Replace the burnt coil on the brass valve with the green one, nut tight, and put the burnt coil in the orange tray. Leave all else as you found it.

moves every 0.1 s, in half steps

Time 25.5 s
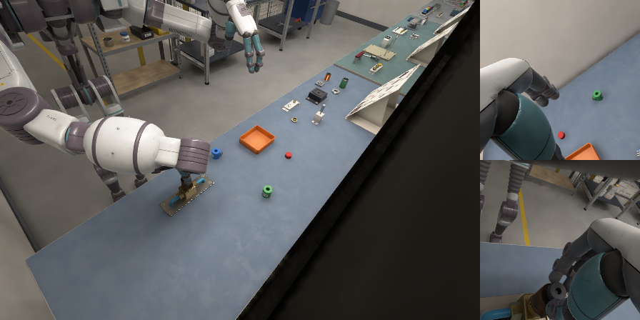C549 R467670378499600499484501599022t521536654i535579655m509578654e371609371 L506596450499600500432499573119t521514652i530370654m506370654e485618554

R497500498501612498500t500493500i499508499m500507500
R497498498501612498500t500495499m500506500e369528427
R497496498501606496500t500498500i499503500
R499498502501596496500e393492448
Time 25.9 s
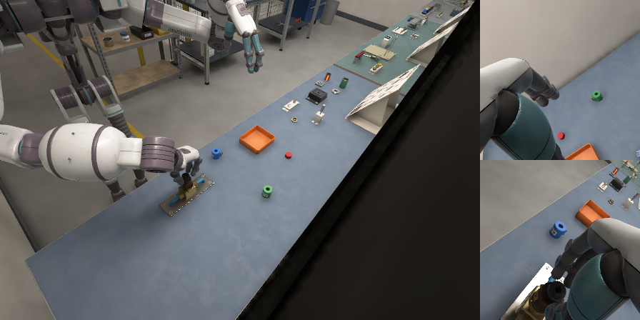C549 R467670377498600498558502582034t521530653i533586655m509584654e348614356 L506596450500600500432499573119t521514652i530370654m506370654e485618553

R498502503501586496500i500499500
R499496502501578496500e433476469
R499500502502574497500
R500500500501572496500e459494484
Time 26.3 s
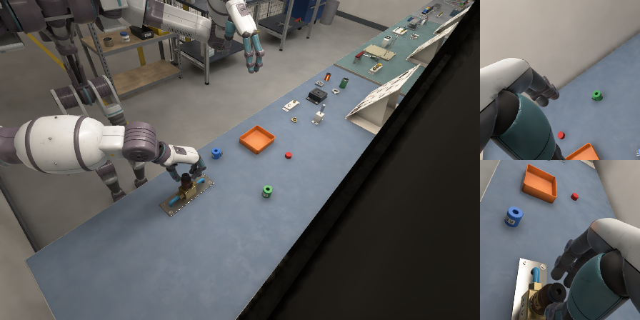C549 R467669377499600500592501539033t521531654i534585655m509584654e334609349 L506596450500600500432499573119t521514652i530370654m506370654e485618554

R499502502500570497500e468532496
R498504503500570497500e479570511
R500500503498578499500e492602530
R502500501497588500500e514626551
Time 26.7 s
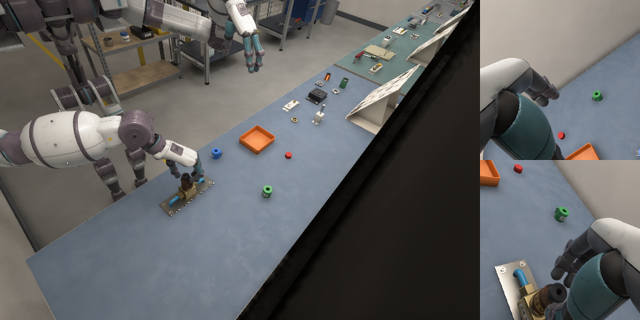C549 R467669378499600501599501487033t521531654i534585654m509584654e329621351 L506596450500600501432499573119t521514652i530370654m506370654e485618554

R502502501497598500500e535612557
R502500501494606501500
R502496501494610501500
R502500504494578501500
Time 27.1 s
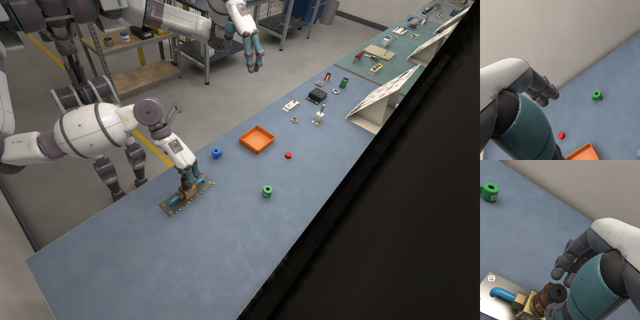C549 R467669378501600502565501424033t521531654i534585654m509584654e339638362 L506596450500600501432499573119t521514652i530370654m506370654e485618553

R500502503496536502500
hold
hold
hold
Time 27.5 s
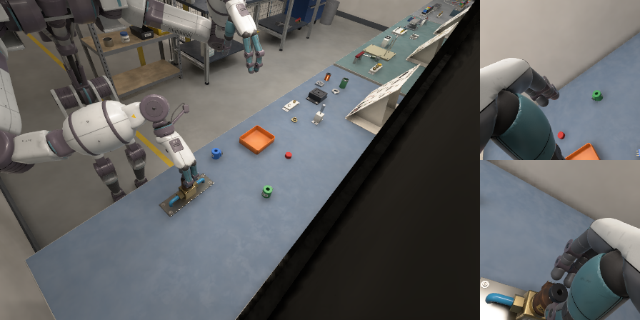C549 R467669378500600500559500419033t521531654i534585654m509584654e342639364 L506596450500600501432499573119t521514652i530370654m506370654e485618553

hold
Rt500504500i500498500m500497500
R502500501500498500500t500507500i500495500m500495500
hold
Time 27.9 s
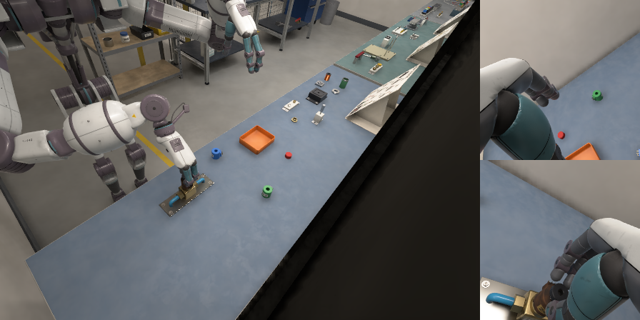C549 R467669378500600500560500420025t521535654i534582655m509581654e343639364 L506596450500600501432499573119t521514652i530370654m506370654e485618553

R498500499500498500500t500506500i500495500m500495500
R498500499500496500500t500501499i500495500m500495500
R501502498500494500500i500495500m500495500
R501502498500492500500i500495500m500500499
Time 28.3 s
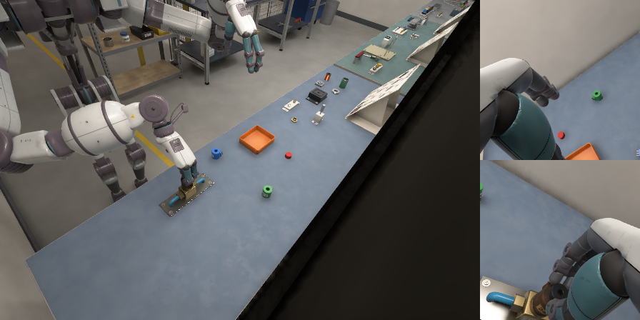C549 R467669378500600500562500422020t522536653i534576655m509577655e342639364 L506596450500600501432499573119t521514652i530370654m506370654e485618553

R500500500500484500500i500495500m500501500
R500500500500454500500t500503500i500499500m500498500e465484476
R498500499500424500500t500507499i499498499m500495499
R497500498501408498500t501512497i499496498m500493497
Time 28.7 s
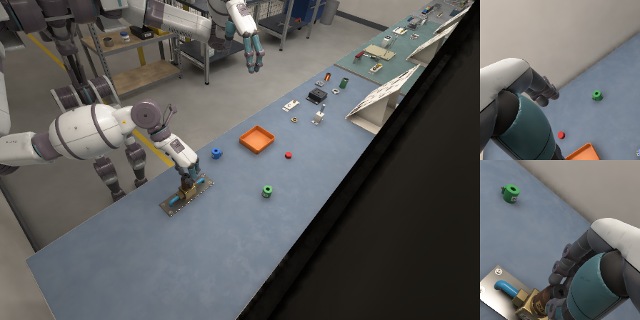C549 R467670378499600499587500451018t523537653i533574655m509576655e336636360 L506596450500600500432499573119t521514652i530370654m506370654e485618554

R498500496504402498500t500513496e451442455
R501498496504406498500t499512497i499495498m500493498e466400446
R501496496504416498500e484386452
R501496496504424498500t498511497e499410472
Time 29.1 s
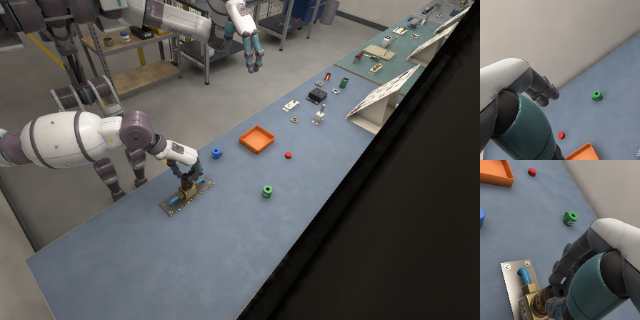C549 R467670378499600498599501512017t524537653i533574654m509576655e330620351 L506596450500600501432499573119t521514652i530370654m506370654e485618553

R500498493504426498500e513448490
R502498494504426498500
R502498494503426500500
R504498495503424500500t496512497
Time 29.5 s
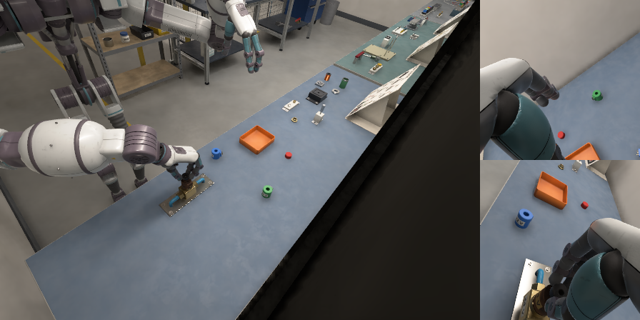C549 R466670378500600499580500560017t524538653i533574654m509576655e335615351 L506596450500600501432499573119t521514652i530370654m506370654e485618554

R504498495502418501500
R504498495502410501500e588496537
R505498496502404501500
R507498498500396503500
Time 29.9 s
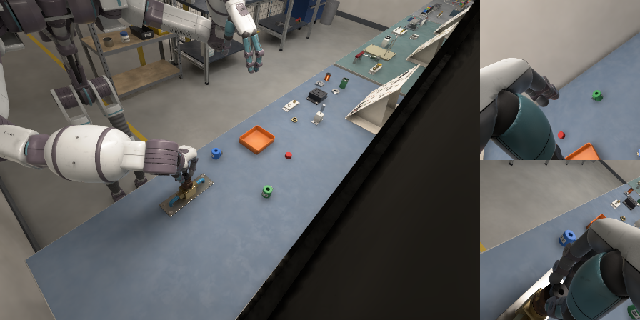C549 R466670377501600500528500596017t524538653i534575654m510577655e350615358 L506596450500600501432499573119t521514652i530370654m506370654e485618553

R506498499499390502500e631464573
R506498499499384502500t495510497m499492496
R504498501499388502500
R506498502499424504500
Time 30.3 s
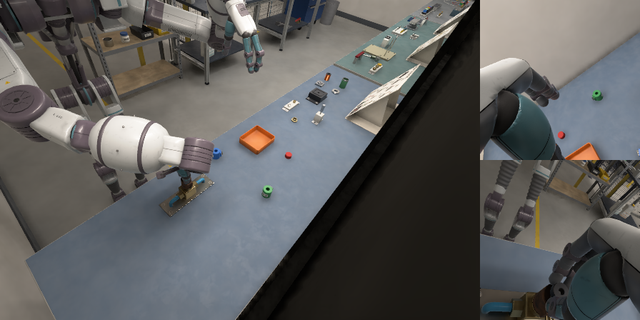C549 R466670377502600501452500588017t523538653i534575654m509577655e374609373 L506596450500600501432499573119t521514652i530370654m506370654e485618553

R505496504498466503500
hold
hold
R503498500499502502500t499508498i499495499m500494498
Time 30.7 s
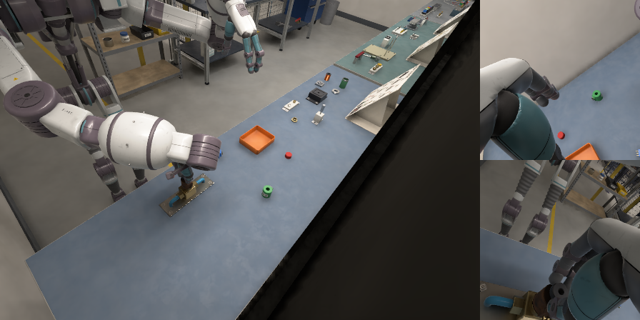C549 R467670377500600500446500584017t521538653i534575654m509576654e378608377 L506596450500600501432499573119t521514652i530370654m506370654e485618554

Rt500503499i500498499m500498499
R502498501499502502500t500499500i500500499m500500499
R502498501500504500500i500501500m500501500e498494493
R503498500500510500500t500499500
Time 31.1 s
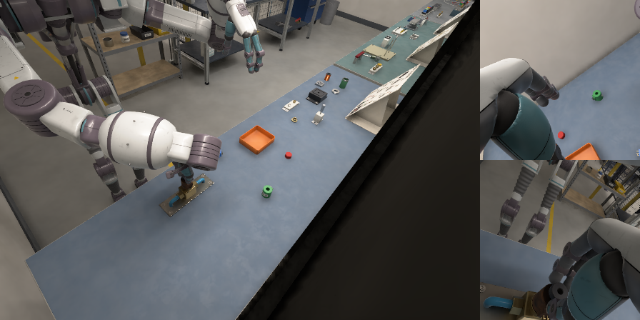C549 R467670377500600500448500586020t521537653i534577655m509578655e378607377 L506596450500600501432499573119t521514652i530370654m506370654e485618554

R500498500500518500500i500501500m500501500
R500498500500546500500t500497500i499502500m500502500
R500500500500576500500t500494500i499507499m500507499
R500502497500600500500i499508500m500506500e395532427
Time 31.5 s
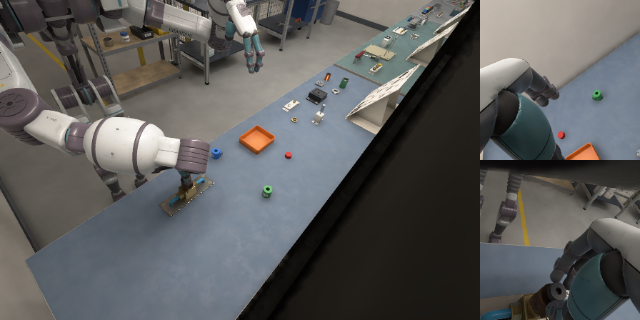C549 R467670378499600499485501599029t521533653i533582654m509582654e371610370 L506597450499600500432499573119t521514652i530370654m506370654e485618554

R498500496501612498500i500505500
R495498496501612498500t500499500e371526429
R496498499501606496500i500499500
R499496502501596496500i500499500
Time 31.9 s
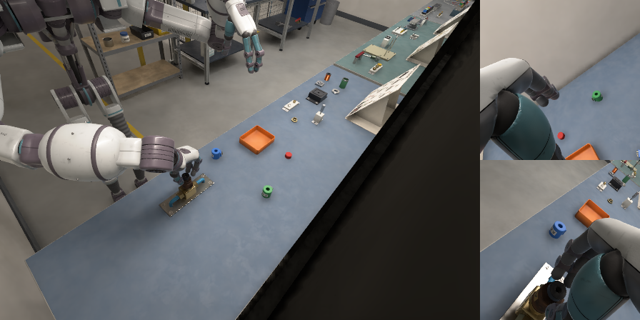C549 R467669377498600498558502581034t521531653i533585654m509585655e347614356 L506596450500600500432499573119t521514652i530370654m506370654e485618553

R499500504501586496500e414498462
R500500503501578496500
R500500500501576496500
R499502502501576496500e456522492
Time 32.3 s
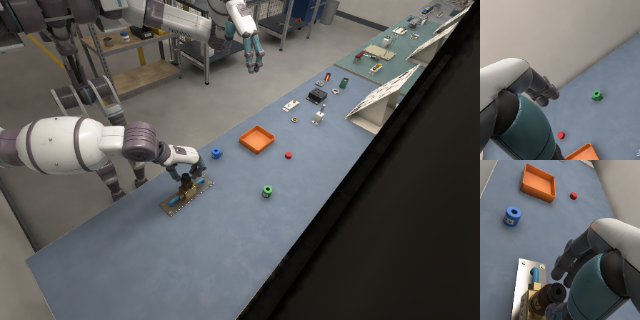C549 R467669377499600500593501538033t521531653i533585654m509585655e334613350 L506596450499600501432499573119t521514652i530370654m506370654e485618553

R499500502500574497500e468562508
R498504503498576499500e482596527
R502500501498582499500e501606541
R502500501497590500500e518584542
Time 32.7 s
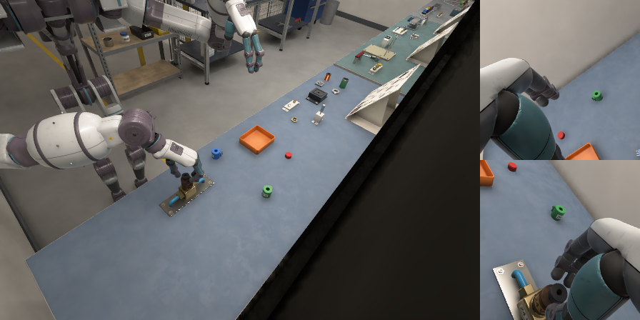C549 R467669378500600501598501483033t521531653i533585654m509585655e330629354 L506596450500600501432499573119t521514652i530370654m506370654e485618554

R502502501497598500500
R502498501494606501500
R500500503496604502500
R502498504494568501500e555512530
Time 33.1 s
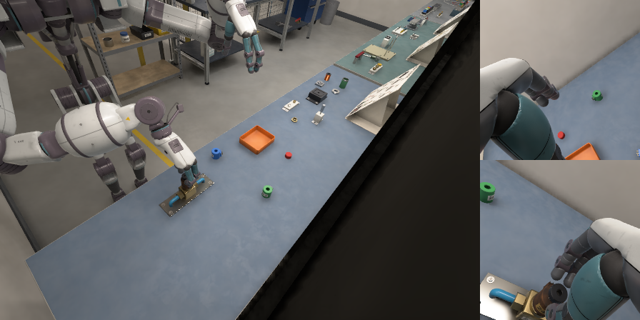C549 R467669378501600502564501423033t521531653i533585654m509585655e339638362 L506596450500600501432499573119t521514652i530370654m506370654e485618553

R502502501496528502500
hold
hold
hold
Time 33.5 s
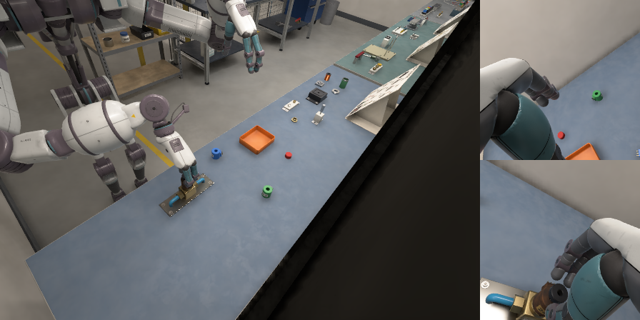C549 R467669378500600501559500420033t521531653i533585654m509585655e343638364 L506596450500600501432499573119t521514652i530370654m506370654e485618553

hold
Rt500503500i500497500m500496500
R500500500t500505500i500496500m500495500
R498500499500498500500i500495500m500495500
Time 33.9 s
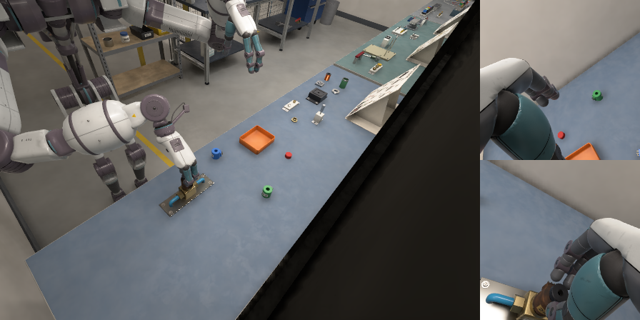C549 R467669378500600500560500420026t521534653i533581654m509581655e343638364 L506596450500600501432499573119t521514652i530370654m506370654e485618554

Rt500504500i500495500m500495500
R500500500500496500500t500503500i500495500m500495500
R500500500500494500500t500499500i500495500m500495500
R500500500500492500500i500495500m500499500
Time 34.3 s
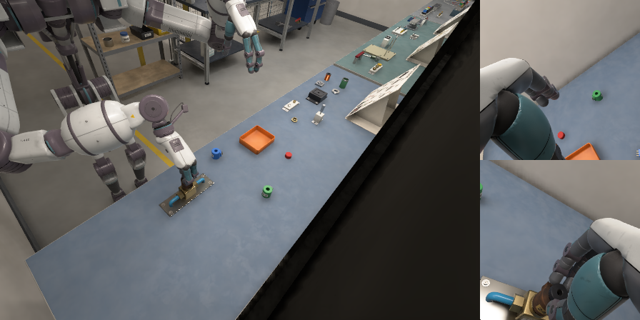C549 R467669378500600500562500422020t521535653i533576655m509576655e342638364 L506596450500600501432499573119t521514652i530370654m506370654e485618553

R500500500500482500500t500501500i501500500m500499500
R500500500500454500500t501506499i500499499m500497499
R497500500500426500500t501510498i499497498m500495498e447480467
R498500499501408498500t501511497i499495498m500494497
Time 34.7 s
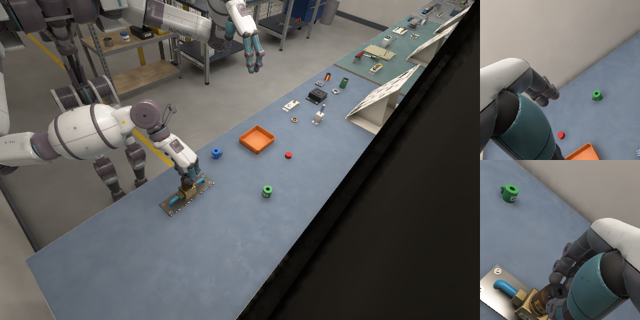C549 R467669378499600499587500450018t522537653i534576654m509576655e336636360 L506596450499600501432499573119t521514652i530370654m506370654e485618553

R500500500504402498500t500511497e451440455
R501498498504406498500e466402449
R501496498504416498500m499494498e484386455
R500498497504424498500e501412473
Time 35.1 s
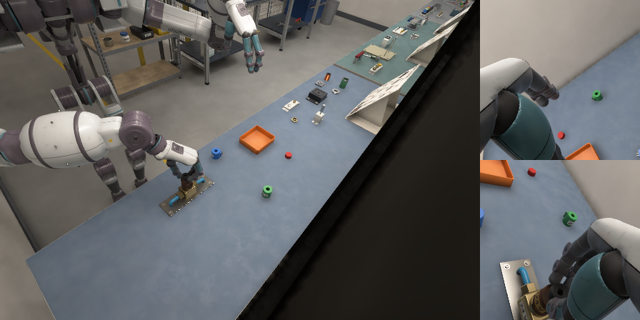C549 R467670378499600498599501512017t522537653i534575654m509575654e330619351 L506596450500600501432499573119t521514652i530370654m506370654e485618554

R501498496504428498500e513450490
R501498496504428501500
R502498497504426501500
R502498497503426500500
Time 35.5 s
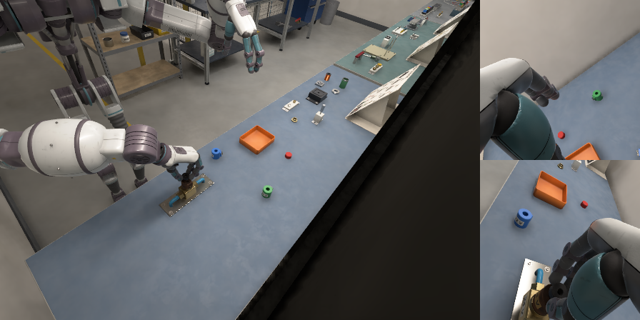C549 R467670378500600499580500560017t522538653i534575654m508575654e335614351 L506596450500600501432499573119t521514652i530370654m506370654e485618554

R501498498503420500500
R501498498502412501500e584498534
R501500498502404501500t498509498i499494499
R503498500500396503500
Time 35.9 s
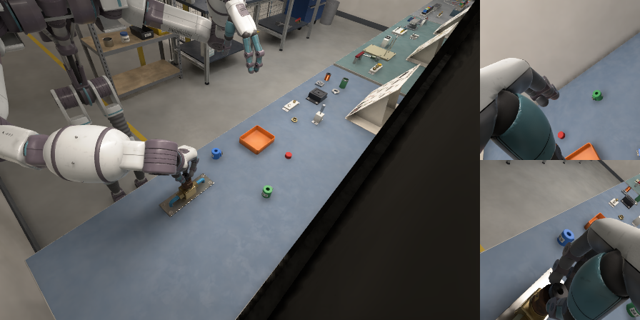C549 R466670377501600500529499596017t522538653i534576655m508575654e350615358 L506596450500600501432499573119t521514652i530370654m506370654e485618553

R503498500499390502500e629466571
R503500500499386502500
R503498500498386503500
R502500501498418503500
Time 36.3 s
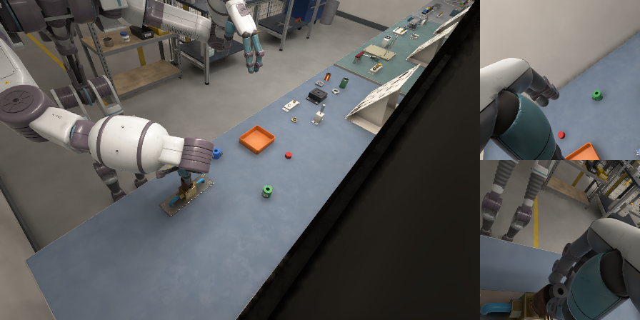C549 R467669377501600501453500588017t522538653i534576655m508575655e373609373 L506596450500600501432499573119t521514652i530370654m506370654e485618553

Re541478529
R500500500498492503500
hold
Rt499508498i499495498m500495498
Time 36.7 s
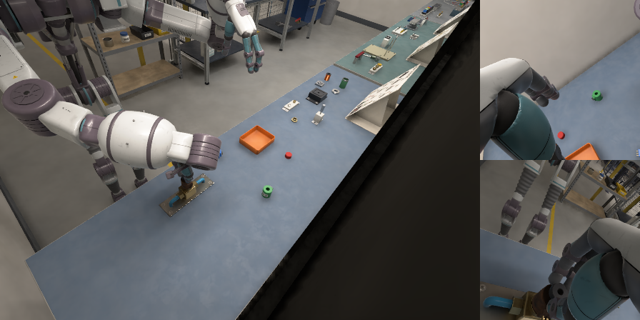C549 R467669377500600500446500584017t521538653i534575655m508575654e378606377 L506596450500600501432499573119t521514652i530370654m506370654e485618554

Rt500503499i500498499m500498499
R503500500499502502500t501500500i500501500m500501500
R501500498500504500500t500499500
R500500500500506500500i500501500m500501500
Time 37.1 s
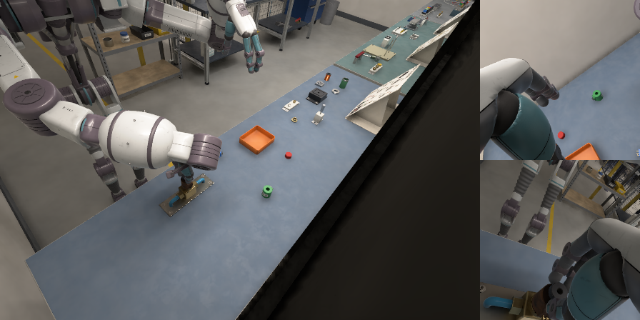C549 R467669377500600500448500585020t522537653i535577655m508577655e378606377 L506596450500600501432499573119t521514652i530370654m506370654e485618554

R500500500500508500500t500499500i500501500
R500500500500514500500t500498500i500503500m500502500
R500500500500538500500t500494500i499508500m500508500
R498500499500570500500t500494500m500508500
